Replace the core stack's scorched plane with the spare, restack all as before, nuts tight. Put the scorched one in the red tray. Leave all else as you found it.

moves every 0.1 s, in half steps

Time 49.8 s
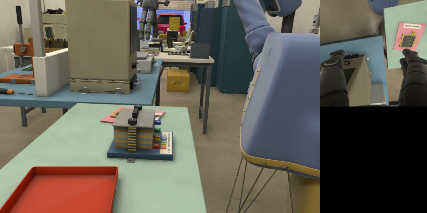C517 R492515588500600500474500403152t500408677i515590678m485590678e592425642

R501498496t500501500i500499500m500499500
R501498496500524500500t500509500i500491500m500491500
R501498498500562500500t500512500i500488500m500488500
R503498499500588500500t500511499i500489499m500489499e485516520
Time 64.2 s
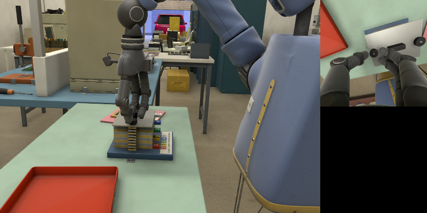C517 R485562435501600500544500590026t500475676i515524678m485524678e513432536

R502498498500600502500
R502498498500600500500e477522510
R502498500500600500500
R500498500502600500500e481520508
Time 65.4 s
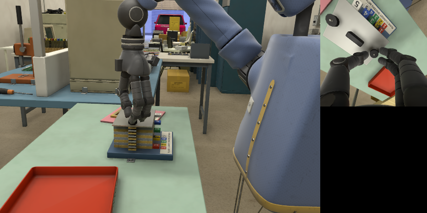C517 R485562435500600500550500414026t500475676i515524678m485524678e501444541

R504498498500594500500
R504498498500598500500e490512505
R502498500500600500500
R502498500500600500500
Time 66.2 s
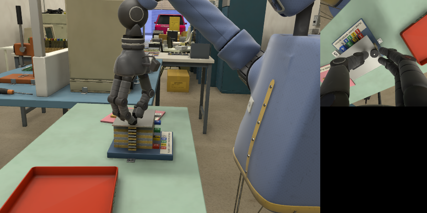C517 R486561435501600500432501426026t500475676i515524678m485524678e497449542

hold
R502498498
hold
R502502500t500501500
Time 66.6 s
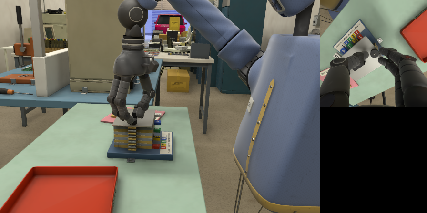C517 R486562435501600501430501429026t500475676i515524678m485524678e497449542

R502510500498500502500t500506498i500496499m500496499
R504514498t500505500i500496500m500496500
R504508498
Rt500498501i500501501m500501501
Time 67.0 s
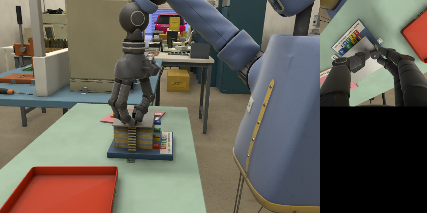C517 R486564435500600500430500429020t500479676i515521678m485521678e496451542

R502498498t500504499i500497499m500497499
Rt500510497i500492498m500492498
Rt500516494i500488496m500488496
hold
Rt500512495i500491497m500491497
R502498498500492500500t500510496i500493498m500493498
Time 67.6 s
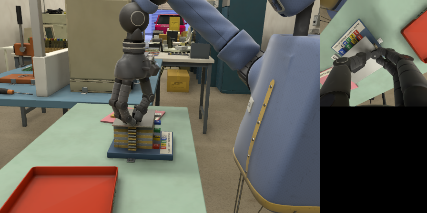C517 R486564436500600500430500429013t500482676i515518677m485518677e496451543

R500498498500470500500t500508497m500494498e506496503
R500498498500444500500i500494498m500495498
R500498498500420500500t500507498i500495499m500496499e512486501
R498498498500406500500t500506498
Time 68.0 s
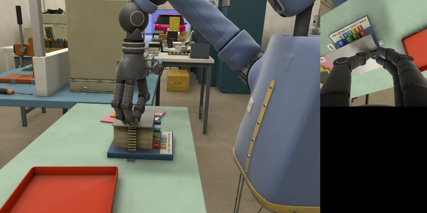C517 R486564436500600499460500408013t500482676i515518677m485518677e498449543

R500498498500400502500i500496499m500497499e514484499
R500498498500400502500t500505498i500497499m500498499
R500498496500400502500t500504499i500498499m500499500e516482495
R500498496500400500500t500503499
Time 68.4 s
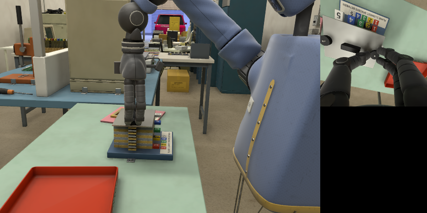C517 R485564436500600499530499405014t500481676i515518678m485518677e501445542

R500498496502400500500e515482493
R500498496502400500500i500499500m500499500
R501498494500400502500e517482492
R501498494500400502500
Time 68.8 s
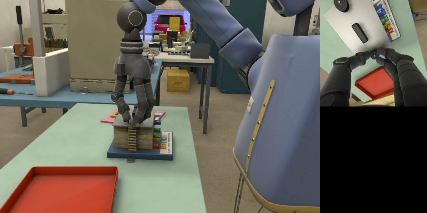C517 R485564435500600500585500448015t500481676i515518678m485518678e504441540

R502496496500398502500t500503499e517482492
R501498494500398500500m500500499
R502498496500400500500t500502499e517484492
R504498496500400500500m500501500
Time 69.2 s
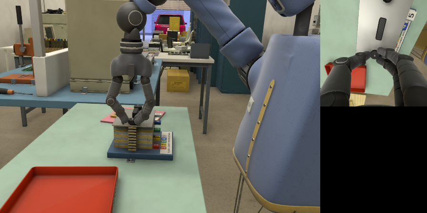C517 R485564435500600499598500518015t500481676i515519678m485519677e508437538

R504498496500400502500t500503499i500498499m500499500e521480490
R504498496500400502500t500506498i500496499m500496500
R504496496500400502500t500507497i500495498m500495499
R504498496500400500500t500506498m500496499e519484488
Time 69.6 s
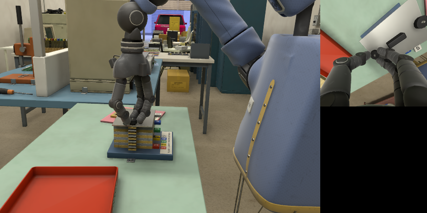C517 R485564434500600499562501579014t500481676i515519678m485518678e512433535

R506498497502400500500
R506496497500400502500t500504499i500496499m500497499
R504498498500400502500i500497499e519484492
R504498500500400500500m500498499
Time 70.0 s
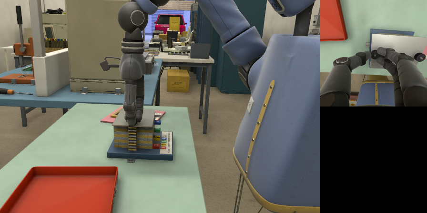C517 R486564434500600499494501600014t500481676i515518678m485518678e517429533

R504496500500400500500t500503499i500497499e523482488
R504498500500398500500t500502499i500498499m500499499
R504498500500400502500m500499500
R504498500500400502500t500503499e523484486
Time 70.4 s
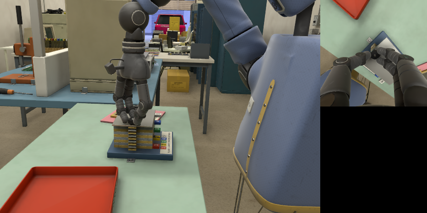C517 R486564434500600499429501571015t500481676i515519678m485519678e522425530

R502496500500400502500t500505498i500496499m500497499
R502496500502412500500t500506498m500496499
R502498500502430500500t500505498m500497499e515490489
R500496498500456500500t500502500i500499500m500499500
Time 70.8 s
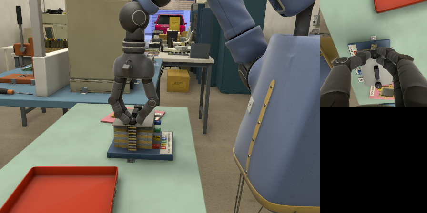C517 R486564435500600500401500516014t500481676i515518678m485518678e527422527

R502496498t500499500i500501500m500501500
R502496498500496500500t500498500i500502500m500502500
R502498498t500497500i500504500m500504500
Rt500496500i500504500m500504500
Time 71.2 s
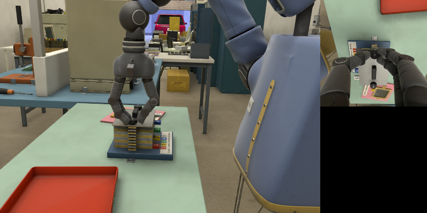C517 R486563435500600499400500507019t500479676i515520678m485520678e527421527

Rt500497500
Rt500497500m500502500
Ri500501500
R500494498i500501500
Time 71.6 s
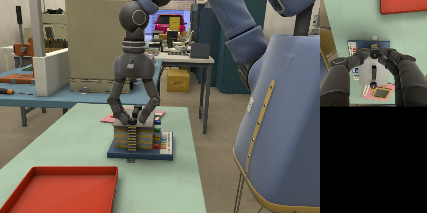C517 R486563435500600499400500507026t500475677i515523678m485524678e527421527

R500490498
R500488498500516500500
R502492498500540500500e493504507
R502494498500566500500e487510509
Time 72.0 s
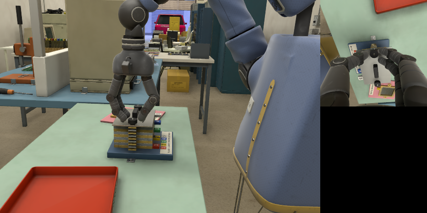C517 R486562435500600499403500526027t500475677i515524678m485524678e527421528

R502494496500586500500
R502496496500596500500e473518516
R500496498500600500500
R502498498500600500500e473520514
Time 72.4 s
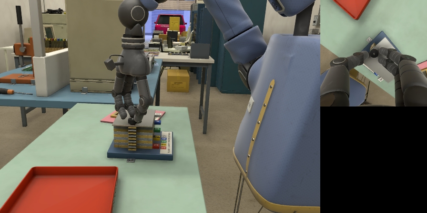C517 R486561435500600500442500582027t500475677i515524678m485524678e523425531

R502500498500600500500
R502498496500600500500e475520512
R500498498500600500500
R500498498500600500500e477518512
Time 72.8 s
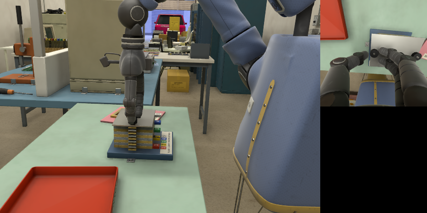C517 R485561435500600499511501599027t500475677i515524678m485524678e518429534

R502500498500600500500
R502498498500600500500e477520512
R502498498500600500500
R502498498500600500500e477520512
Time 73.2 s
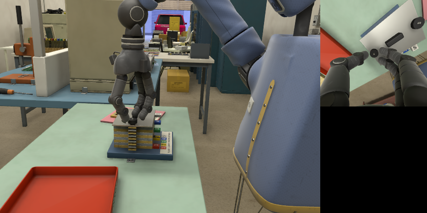C517 R485561435500600499568500574027t500475677i515524678m485524678e513433537

R500498498500600500500
R500498500500600500500e479520512
R502498500500600500500
R502498500500600500500e481520512
